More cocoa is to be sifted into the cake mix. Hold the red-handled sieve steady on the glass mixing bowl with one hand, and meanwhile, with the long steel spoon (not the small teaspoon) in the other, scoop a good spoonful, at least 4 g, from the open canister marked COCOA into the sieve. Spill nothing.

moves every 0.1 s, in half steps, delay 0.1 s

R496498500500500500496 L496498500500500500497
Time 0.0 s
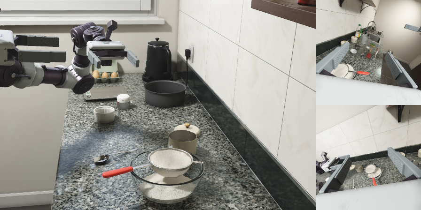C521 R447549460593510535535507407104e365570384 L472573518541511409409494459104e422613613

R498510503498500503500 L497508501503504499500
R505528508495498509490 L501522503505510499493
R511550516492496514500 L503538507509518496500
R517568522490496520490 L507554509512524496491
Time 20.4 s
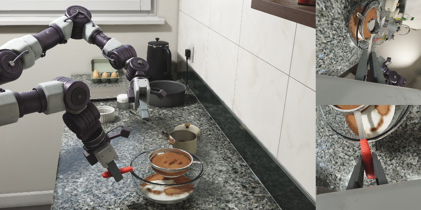C521 R474650488537591521550500413022e402579434 L492627535518554418508416447009e422558615

L500510542529504475500
L500512542529504475500
L503514546529504475500
L502512548528504473500
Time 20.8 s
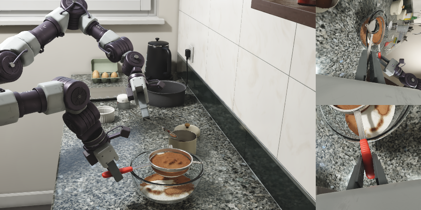C521 R474650488537591521550500413022e402579434 L493629544526566429492428431009e419549613

L502514548528504473500
L502516548529504475500
L503516549529504475500
L503516549529504475500
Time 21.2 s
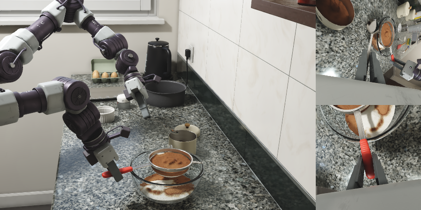C521 R474650488537591521550500413022e402579434 L494633553537573442478446418009e416542611

L503516549529504475500
L504518551530504474500
L504518551530504474500
L502518550527504474500
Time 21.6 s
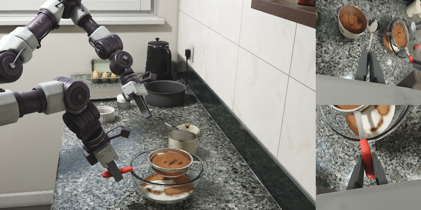C521 R474650488537591521550500413022e402579434 L495637564549576457467470410009e415539610

L504514547525504478500
L505514543523504481500
L504510533519502484500
L502508524513502487500
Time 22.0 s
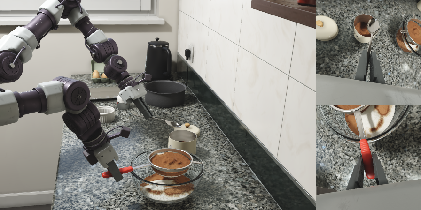C521 R474650488537591521550500413022e402579434 L497640574560574469461492408009e414540611

L499502513507500492500
hold
hold
hold
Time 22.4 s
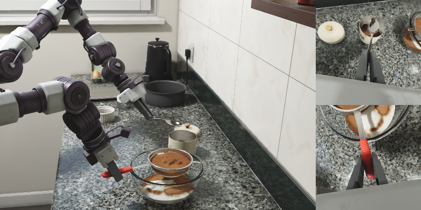C521 R474650488537591521550500413022e402579434 L497642577564572473461500408009e414541611

L505500496501500505500
L511502493504500512500
L515500490508500519500
L515498490512500523500
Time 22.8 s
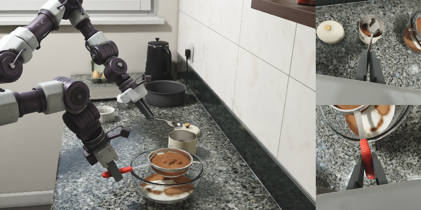C521 R474650488537591521550500413022e402579434 L499642576561575474461500408009e416540610

L510494495515500530500e546478451
L504490498514500534500e549474441
L501488498516500535500
L502488497516500535500
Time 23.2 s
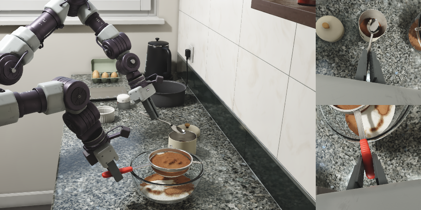C521 R474650488537591521550500413022e402579434 L501642575544588481461500408009e424536601

L502494497515500537500
L505498496516500535500
L508502495515500533500
L509504493513500529500
